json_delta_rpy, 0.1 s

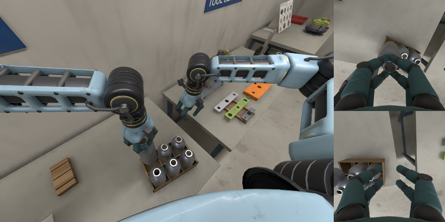R 410 -204 244, 1 0 -100, 22 -98 0, 28, tips 19 -22 131, 19 22 131, -19 23 131, -19 -22 131. L 308 3 296, 0 1 -100, 59 -81 -1, 0, tips 19 5 131, 19 -6 131, -19 -4 130, -19 7 130. Base. Camera 126 -24 674, 59 -17 -79, -28 -96 0

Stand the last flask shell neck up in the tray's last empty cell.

{"right": {"position": {"x": 0.0, "y": 0.5, "z": 0.1}}, "left": {"position": {"x": 0.1, "y": -0.5, "z": -0.1}}}
